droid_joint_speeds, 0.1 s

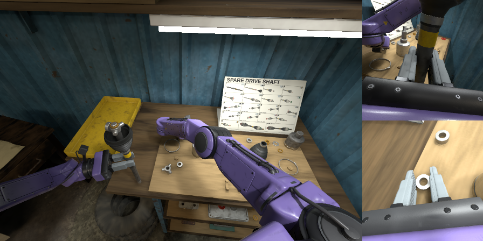R joints 81 -1 25 30 70 94 99, 632 -332 30, 1 -79 -61, -100 -2 0, 27. L joints 93 33 48 84 55 -73 64, 492 11 191, -16 -99 1, -99 16 0, 25. Torso joints 834. Base. Head -23 45. Camera 124 -32 712, 65 -28 -71, -40 -92 0

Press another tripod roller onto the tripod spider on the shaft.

[-0.01, 0.00, 0.00, -0.03, 0.00, 0.00, -0.02, 0.82, 0.00, 0.00, 0.00, 0.00, 0.00, 0.00, 0.00, 0.85, 0.000, 0.000, 0.000, 0.00, 0.00, 0.00]
